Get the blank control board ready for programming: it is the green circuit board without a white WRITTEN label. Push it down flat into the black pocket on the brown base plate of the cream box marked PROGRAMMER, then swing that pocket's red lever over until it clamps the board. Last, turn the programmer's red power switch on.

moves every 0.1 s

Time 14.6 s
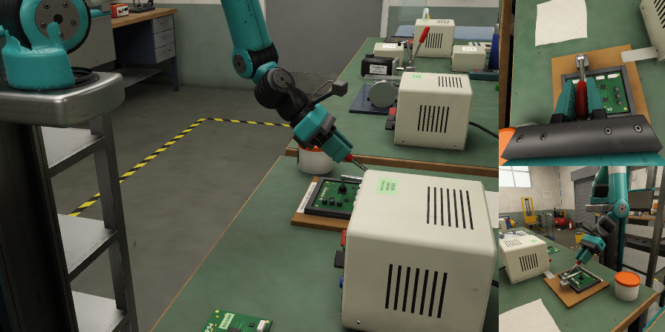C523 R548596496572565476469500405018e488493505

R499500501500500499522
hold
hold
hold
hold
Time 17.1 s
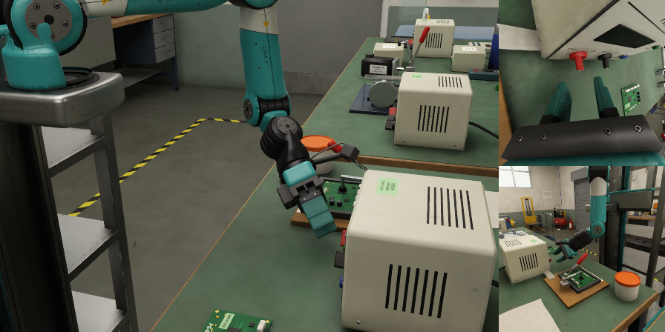C523 R531610443535559427477430433037e501511490

R512508486
R510507489500500500500
R506504494
hold
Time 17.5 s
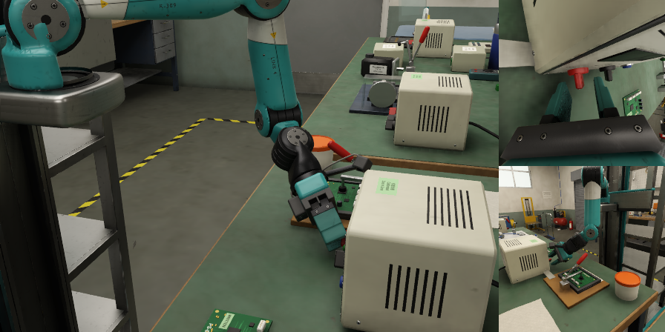C523 R536613438534559427477429433037e503514485

hold
R500500500500500500463
hold
hold
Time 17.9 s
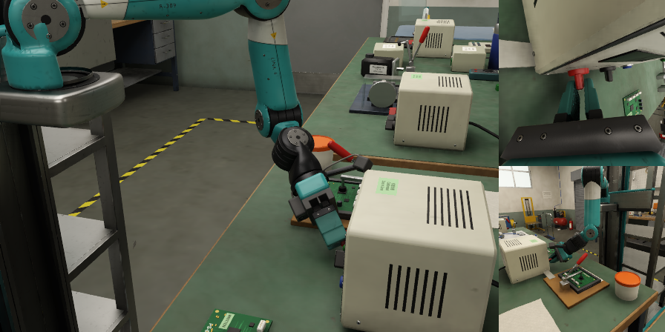C523 R536613438534559427477429433011e503514485

hold
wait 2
R500500501504500499500
R500500501509500497500
R500501501513500495500
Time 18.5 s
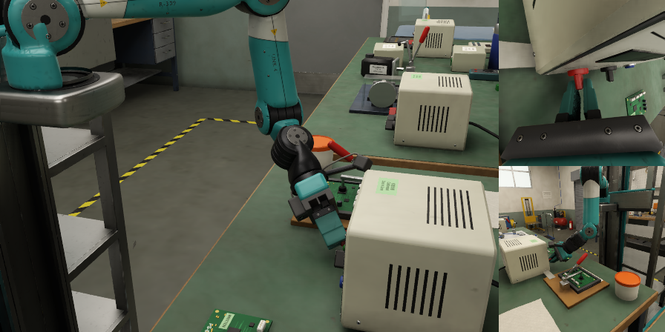C523 R536613438535561429476432430009e504512484

R500501502516500494500
R501501502518500494500
R501501502519500494500
R501501502519500494500
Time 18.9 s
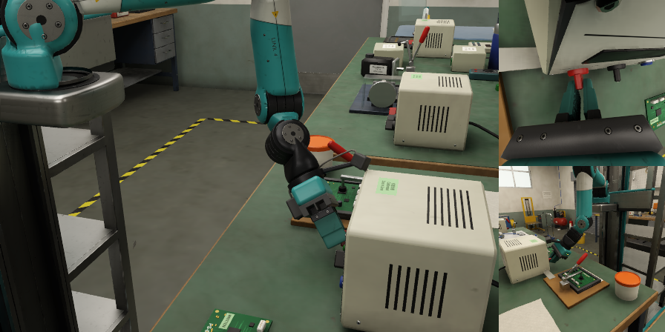C523 R536614439541573445472453416009e505503475

R500500502519500494500
R500500502518500494500
R500500502518500494500
R500501502518500495500
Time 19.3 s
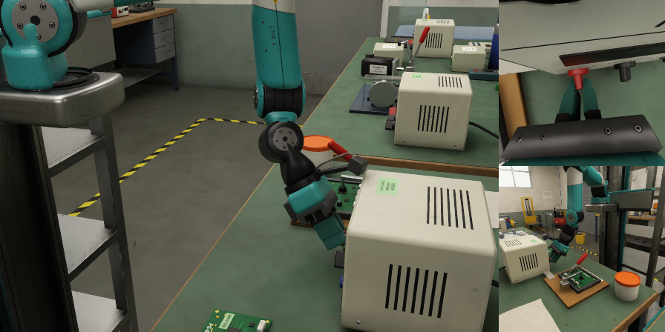C523 R536614440549581470469484406009e506497462

R500501502518500495500
R500501502518500495500
R500501502519500494500
R500501502519501494500
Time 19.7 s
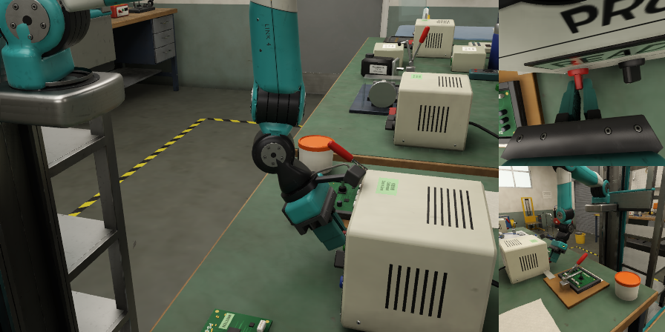C523 R536614440557582492469512406009e506495445

R500501502519501495500
R500501502518500495500
R500500502519500494500
R500500502519500495500
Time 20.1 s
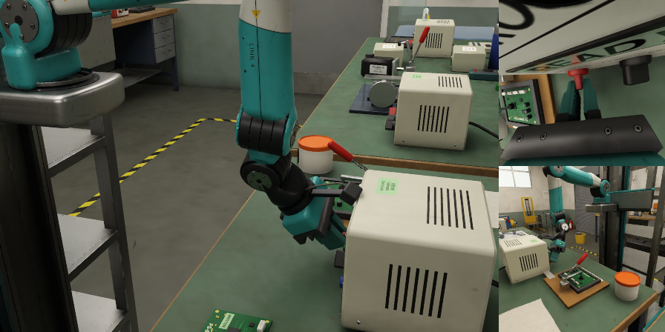C523 R537614441563577511471536411009e503500426

R500500502519500495500
R500500502518500494500
R500500502518500494500
R500500501515500495500
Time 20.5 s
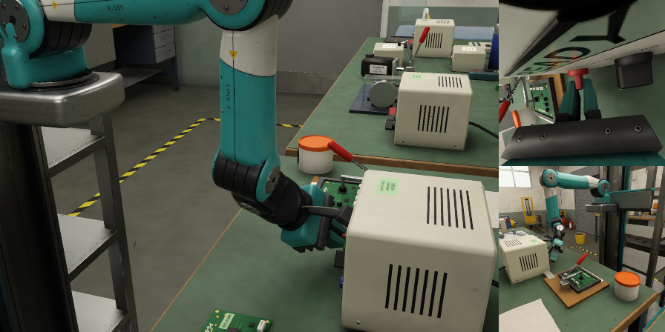C523 R537613441569565530475561425009e499510411

R500500501511500496500
R500500501506500498500
hold
hold
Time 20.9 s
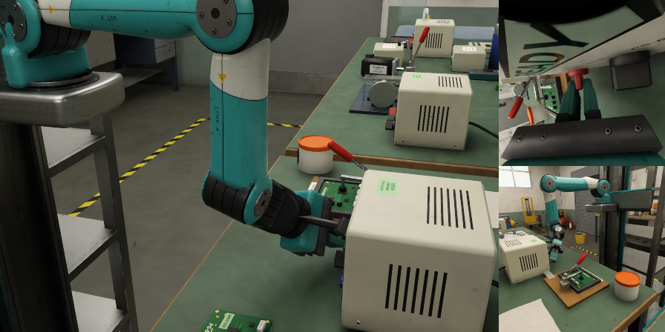C523 R537613442572558538478571433009e497514407

R500501501501500500526
hold
hold
R500500500
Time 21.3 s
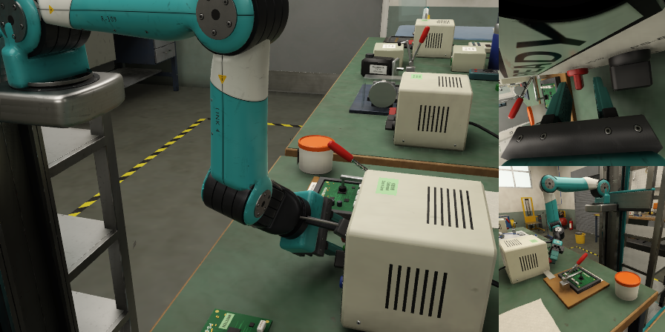C523 R537613442572558538478572434035e497514407

hold
R498500500
R496499501
R491497501
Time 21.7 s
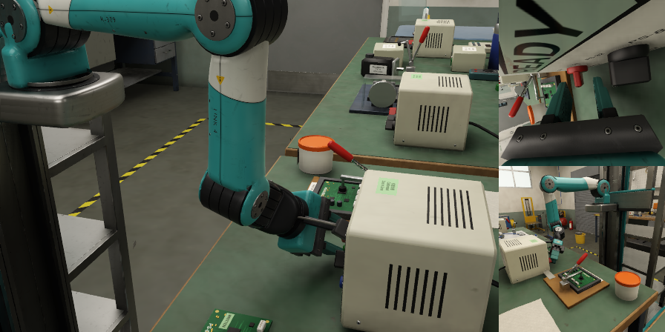C523 R536613442572558539478572434035e496515406

R485494500500500500511
R476486500498498504500
R471478501495495508522
R471473502493493511500
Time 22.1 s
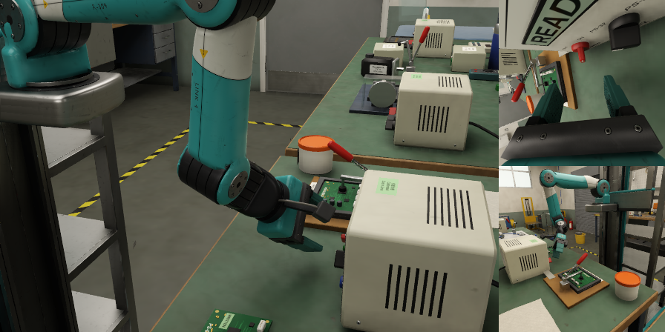C523 R525606442566565539476567430063e494507403

R473472502492492513516
R476472503492492514500
R478474502492493513506
R483480501494495510500
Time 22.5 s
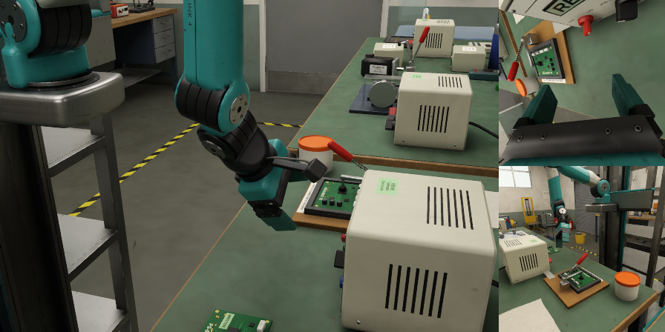C523 R515595443549579536473553420085e490483411

R488488500496497507500
R494494500
R499497501499499501500
R500500500
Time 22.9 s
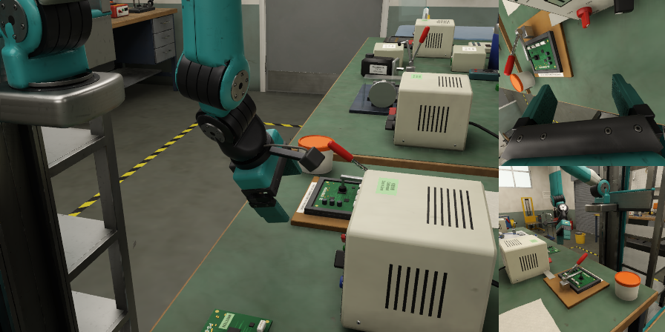C523 R513592443545582535472550418085e488477414

hold
hold
hold
hold
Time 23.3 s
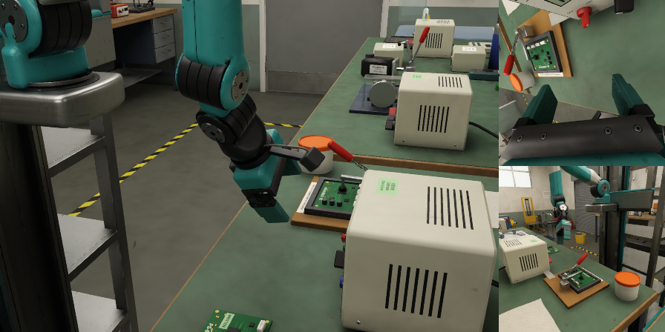C523 R513593443544582535472550418085e488477414

hold
hold
hold
hold
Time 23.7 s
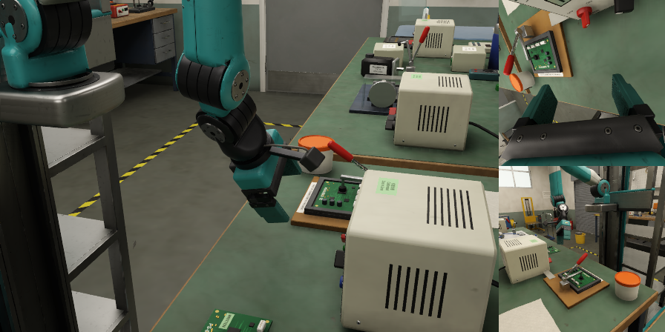C523 R513593443544582535472550418085e488477414

done
